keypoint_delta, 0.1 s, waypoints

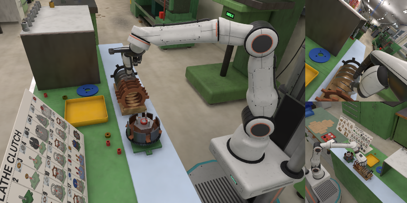R -104 512 944, -4 99 14, -30 -15 94, 2, tips 22 49 177, 22 83 178, 9 62 105, -14 57 94, -30 55 85. Base. Camera 1498, 2 59 81, 100 -4 0

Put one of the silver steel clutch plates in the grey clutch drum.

R499509502501501493499500502t500499500i500501500m499500499l500500500 B500500500
